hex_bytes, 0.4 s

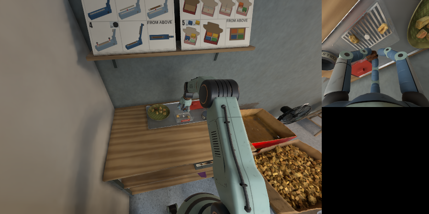R 191 652 648, -2 98 17, -57 -15 81, 19, tips 0 -19 146, 13 8 145, -16 9 146. Base. Camera 747, 0 70 72, 100 0 0

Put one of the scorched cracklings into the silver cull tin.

40A5267D17EB7559CCE49800800800800800800800800800800800800
